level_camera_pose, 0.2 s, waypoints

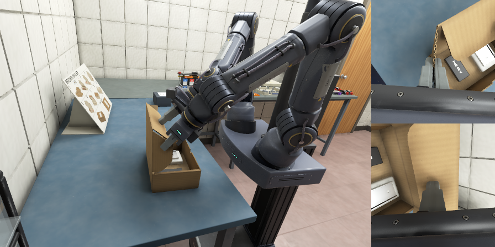R -50 295 641, -73 66 -17, -64 -75 -15, 0. L -26 317 516, -51 83 23, 38 -2 93, 2. Base. Camera 516, 4 42 91, 99 -10 0
R488574410427566483436425485000 L494579379449583523538498593002 B500500500

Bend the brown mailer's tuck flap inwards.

R486576410425564482438423484000 L493580379450583523538498592000
